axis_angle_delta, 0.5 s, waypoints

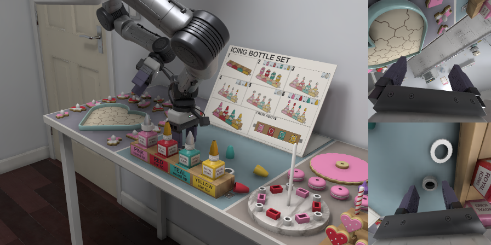R 293 -44 41, 0 0 -100, -64 -76 0, 52. L 114 180 140, -50 -59 -64, 19 -79 59, 94. Base. Camera 363 -1196 570, -6 92 -38, 100 6 0

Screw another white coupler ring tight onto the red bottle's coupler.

right position: -0.1 -0.2 -2.6; rotation: -0.08 -0.02 -1.00 0.2
left position: 0.0 0.0 0.0
base: 0.0 0.0 0.0
